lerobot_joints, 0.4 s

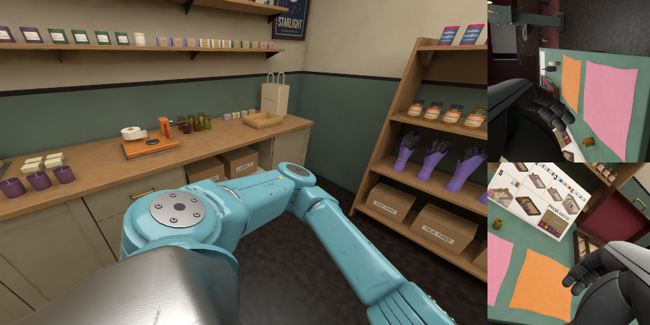R joints 99 97 -69 136 -100 84 -132, 358 -392 345, 1 -1 -100, 99 -17 1, 52, tips 15 13 124, 21 80 125, 4 80 125. L joints 76 33 -89 134 27 -63 5, 401 -4 202, 67 0 -74, 0 100 0, 56, tips 15 -11 125, 21 -82 125, 4 -82 125. Torso joints 373. Base. Head 70 30. Camera 78 84 614, 30 81 -50, 94 -34 0
{"right_j1.pos": 99.5, "right_j2.pos": 96.7, "right_j3.pos": -68.6, "right_j4.pos": 135.9, "right_j5.pos": -99.9, "right_j6.pos": 84.0, "right_j7.pos": -131.5, "right_grip.pos": 55, "right_thumb_x.pos": 15.0, "right_thumb_y.pos": 12.9, "right_thumb_z.pos": 124.3, "right_index_x.pos": 21.0, "right_index_y.pos": 80.3, "right_index_z.pos": 125.0, "right_middle_x.pos": 3.7, "right_middle_y.pos": 80.2, "right_middle_z.pos": 125.4, "left_j1.pos": 75.5, "left_j2.pos": 32.8, "left_j3.pos": -88.8, "left_j4.pos": 133.6, "left_j5.pos": 27.1, "left_j6.pos": -63.0, "left_j7.pos": 4.9, "left_grip.pos": 58, "left_thumb_x.pos": 15.1, "left_thumb_y.pos": -11.0, "left_thumb_z.pos": 124.6, "left_index_x.pos": 20.9, "left_index_y.pos": -81.8, "left_index_z.pos": 125.2, "left_middle_x.pos": 4.4, "left_middle_y.pos": -81.9, "left_middle_z.pos": 124.8, "t1.pos": 372.7, "forward.pos": 0.0, "left.pos": 0.0, "turn_left.pos": 0.0, "pan.pos": 70.0, "tilt.pos": 30.1}

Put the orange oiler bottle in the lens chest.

{"right_j1.pos": 99.4, "right_j2.pos": 96.4, "right_j3.pos": -68.6, "right_j4.pos": 135.8, "right_j5.pos": -100.0, "right_j6.pos": 84.2, "right_j7.pos": -131.3, "right_grip.pos": 55, "right_thumb_x.pos": 15.0, "right_thumb_y.pos": 12.9, "right_thumb_z.pos": 124.3, "right_index_x.pos": 21.0, "right_index_y.pos": 80.4, "right_index_z.pos": 124.9, "right_middle_x.pos": 3.7, "right_middle_y.pos": 80.1, "right_middle_z.pos": 125.4, "left_j1.pos": 75.5, "left_j2.pos": 33.0, "left_j3.pos": -88.8, "left_j4.pos": 133.5, "left_j5.pos": 27.2, "left_j6.pos": -62.7, "left_j7.pos": 4.8, "left_grip.pos": 59, "left_thumb_x.pos": 15.1, "left_thumb_y.pos": -11.2, "left_thumb_z.pos": 123.8, "left_index_x.pos": 20.9, "left_index_y.pos": -82.0, "left_index_z.pos": 125.3, "left_middle_x.pos": 4.4, "left_middle_y.pos": -81.8, "left_middle_z.pos": 124.8, "t1.pos": 372.7, "forward.pos": 38.2, "left.pos": 51.6, "turn_left.pos": -3.0, "pan.pos": 70.0, "tilt.pos": 30.1}
